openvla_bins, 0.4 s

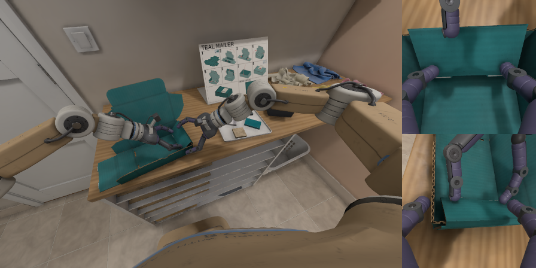R -67 18 528, -78 43 46, -35 -90 25, 95, tips 0 -56 146, 0 56 147. L -110 18 559, 65 16 75, 49 66 -57, 75, tips 0 46 146, 0 -45 146. Base. Camera 480, 0 -65 -76

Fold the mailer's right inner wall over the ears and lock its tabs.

136 126 133 111 130 161 192 128 128 128 128 128 128 128 128 128 128 128 128 152 128 128 128 128 128 128 128 128 128
